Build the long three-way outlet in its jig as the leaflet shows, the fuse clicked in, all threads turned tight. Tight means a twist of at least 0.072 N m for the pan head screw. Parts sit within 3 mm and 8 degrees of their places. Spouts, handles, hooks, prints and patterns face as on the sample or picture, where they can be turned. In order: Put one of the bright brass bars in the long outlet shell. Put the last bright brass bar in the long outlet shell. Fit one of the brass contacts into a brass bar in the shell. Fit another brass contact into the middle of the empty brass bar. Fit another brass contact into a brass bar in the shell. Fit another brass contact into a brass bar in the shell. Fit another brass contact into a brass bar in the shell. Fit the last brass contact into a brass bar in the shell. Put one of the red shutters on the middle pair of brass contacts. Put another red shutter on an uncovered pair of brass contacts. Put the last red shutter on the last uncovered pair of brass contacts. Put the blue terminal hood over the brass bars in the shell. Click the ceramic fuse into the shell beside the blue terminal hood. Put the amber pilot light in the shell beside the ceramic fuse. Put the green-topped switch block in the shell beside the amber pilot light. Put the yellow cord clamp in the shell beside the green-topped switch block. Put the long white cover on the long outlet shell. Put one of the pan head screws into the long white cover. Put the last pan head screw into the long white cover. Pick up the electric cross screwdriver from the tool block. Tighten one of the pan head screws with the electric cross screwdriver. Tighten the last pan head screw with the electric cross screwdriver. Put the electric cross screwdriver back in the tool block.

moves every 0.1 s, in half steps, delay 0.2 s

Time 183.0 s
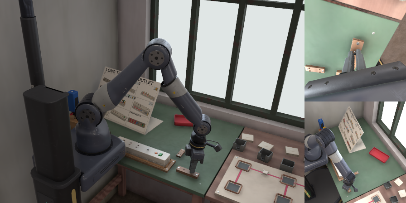C527 R550718511491600500502501400008e509589516

R499500502500500500500
hold
R497498501
R498488499
R497474501
R491458506
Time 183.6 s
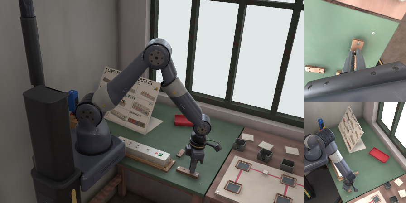C527 R550718511491600500502500400008e508589516

R475448515
R448448530
R420454545
R405466553
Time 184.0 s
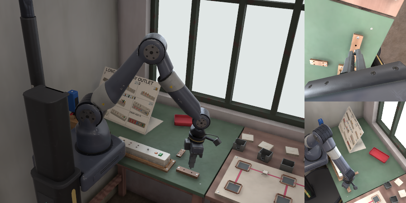C527 R548710512491600500502500400008e503583517

R401478555
R398484559
R397486560
R398488559
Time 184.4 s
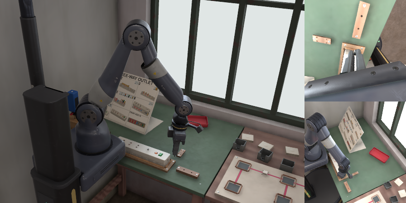C527 R529703522491600500502500400008e488573523

R400488557
R398488559
R397488557
R400490557
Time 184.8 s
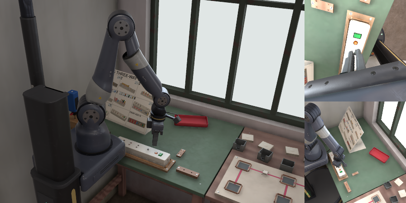C527 R507700535491600499502500400008e472566529

R398490559
R397496560
R402504556
R425518545
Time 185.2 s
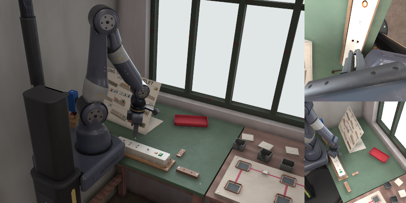C527 R485697548492600499502499400008e457563531

R450528531
R475526519502502501500
R490518508
R499510502
